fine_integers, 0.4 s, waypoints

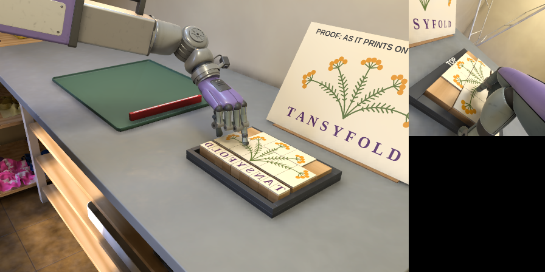R 628 -298 44, -1 -18 -98, 0 -98 18, 47, tips 15 0 121, 15 88 122, 6 36 85, -8 30 74, -18 31 67. Base. Camera 99 -868 443, 55 70 -46, 79 -61 2
62765,-29818,4362,29606,48,-150,4685,1499,4,12121,1530,8802,12241,630,3576,8466,-813,3042,7404,-1820,3111,6704,0,0,0

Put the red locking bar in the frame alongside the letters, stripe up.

62851,-23510,6736,30025,52,-105,4238,1487,445,12219,1531,8451,12284,626,3629,8645,-862,3041,7691,-1738,3233,7117,0,-12,-2
